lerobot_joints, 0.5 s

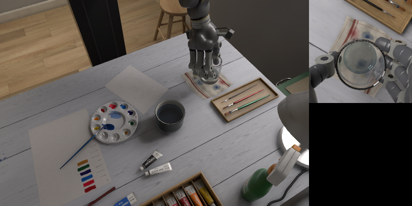R joints -22 42 6 121 30 -8 62, 543 255 75, 34 18 -92, 47 -88 0, 64, tips 0 -45 176, 30 32 178, 0 43 178, -30 33 178. Torso joints 798. Camera 965 -186 692, -51 24 -83, 46 89 -2
{"j1.pos": -22.5, "j2.pos": 42.2, "j3.pos": 5.9, "j4.pos": 121.3, "j5.pos": 29.8, "j6.pos": -7.9, "j7.pos": 61.6, "grip.pos": 42, "thumb_x.pos": 0.0, "thumb_y.pos": -44.7, "thumb_z.pos": 175.7, "index_x.pos": 30.3, "index_y.pos": 32.0, "index_z.pos": 178.2, "middle_x.pos": 0.0, "middle_y.pos": 42.9, "middle_z.pos": 178.0, "ring_x.pos": -30.3, "ring_y.pos": 33.2, "ring_z.pos": 178.3, "t1.pos": 798.4}

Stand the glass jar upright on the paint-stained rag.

{"j1.pos": -21.6, "j2.pos": 43.4, "j3.pos": 6.7, "j4.pos": 121.1, "j5.pos": 29.5, "j6.pos": -9.0, "j7.pos": 61.7, "grip.pos": 32, "thumb_x.pos": 0.0, "thumb_y.pos": -25.7, "thumb_z.pos": 171.7, "index_x.pos": 30.3, "index_y.pos": 22.1, "index_z.pos": 176.1, "middle_x.pos": 0.0, "middle_y.pos": 32.5, "middle_z.pos": 176.7, "ring_x.pos": -30.3, "ring_y.pos": 22.0, "ring_z.pos": 175.8, "t1.pos": 798.4}
